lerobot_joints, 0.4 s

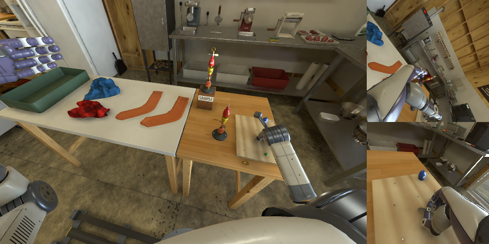R joints -12 30 22 116 4 -82 76, 429 -524 808, 33 7 -94, 20 -98 0, 2, tips 18 34 106, 18 58 108, 6 44 74, -9 40 66, -22 39 60. L joints 48 21 17 119 83 -92 93, 479 182 1299, -4 -100 7, -98 6 20, 96, tips 15 12 123, 21 -106 124, 4 -106 125, -13 -107 122, -28 -104 102. Torso joints 675. Camera 127 -22 1387, 66 -19 -73, -27 -96 0
{"right_j1.pos": -12.0, "right_j2.pos": 29.7, "right_j3.pos": 22.4, "right_j4.pos": 115.6, "right_j5.pos": 4.5, "right_j6.pos": -82.4, "right_j7.pos": 76.3, "right_grip.pos": 2, "right_thumb_x.pos": 18.1, "right_thumb_y.pos": 33.8, "right_thumb_z.pos": 106.3, "right_index_x.pos": 18.4, "right_index_y.pos": 58.2, "right_index_z.pos": 107.8, "right_middle_x.pos": 6.3, "right_middle_y.pos": 43.6, "right_middle_z.pos": 73.8, "right_ring_x.pos": -9.5, "right_ring_y.pos": 39.8, "right_ring_z.pos": 66.3, "right_little_x.pos": -21.5, "right_little_y.pos": 39.1, "right_little_z.pos": 59.9, "left_j1.pos": 48.1, "left_j2.pos": 21.0, "left_j3.pos": 17.0, "left_j4.pos": 119.5, "left_j5.pos": 82.5, "left_j6.pos": -91.8, "left_j7.pos": 92.7, "left_grip.pos": 100, "left_thumb_x.pos": 15.0, "left_thumb_y.pos": 12.0, "left_thumb_z.pos": 123.1, "left_index_x.pos": 21.1, "left_index_y.pos": -105.6, "left_index_z.pos": 124.2, "left_middle_x.pos": 4.0, "left_middle_y.pos": -106.2, "left_middle_z.pos": 125.3, "left_ring_x.pos": -12.6, "left_ring_y.pos": -106.9, "left_ring_z.pos": 121.5, "left_little_x.pos": -28.2, "left_little_y.pos": -104.4, "left_little_z.pos": 102.2, "t1.pos": 675.1}

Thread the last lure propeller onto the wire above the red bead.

{"right_j1.pos": -12.0, "right_j2.pos": 29.7, "right_j3.pos": 22.4, "right_j4.pos": 115.5, "right_j5.pos": 4.4, "right_j6.pos": -82.3, "right_j7.pos": 76.3, "right_grip.pos": 0, "right_thumb_x.pos": 18.0, "right_thumb_y.pos": 34.9, "right_thumb_z.pos": 105.2, "right_index_x.pos": 18.9, "right_index_y.pos": 55.8, "right_index_z.pos": 106.7, "right_middle_x.pos": 6.3, "right_middle_y.pos": 43.6, "right_middle_z.pos": 70.8, "right_ring_x.pos": -9.5, "right_ring_y.pos": 39.8, "right_ring_z.pos": 63.3, "right_little_x.pos": -20.5, "right_little_y.pos": 39.1, "right_little_z.pos": 56.9, "left_j1.pos": 48.1, "left_j2.pos": 20.9, "left_j3.pos": 16.9, "left_j4.pos": 119.5, "left_j5.pos": 82.5, "left_j6.pos": -91.8, "left_j7.pos": 92.7, "left_grip.pos": 100, "left_thumb_x.pos": 15.0, "left_thumb_y.pos": 12.0, "left_thumb_z.pos": 123.1, "left_index_x.pos": 21.1, "left_index_y.pos": -105.6, "left_index_z.pos": 124.2, "left_middle_x.pos": 4.0, "left_middle_y.pos": -106.2, "left_middle_z.pos": 125.3, "left_ring_x.pos": -12.6, "left_ring_y.pos": -106.9, "left_ring_z.pos": 121.5, "left_little_x.pos": -28.2, "left_little_y.pos": -104.4, "left_little_z.pos": 102.2, "t1.pos": 675.0}
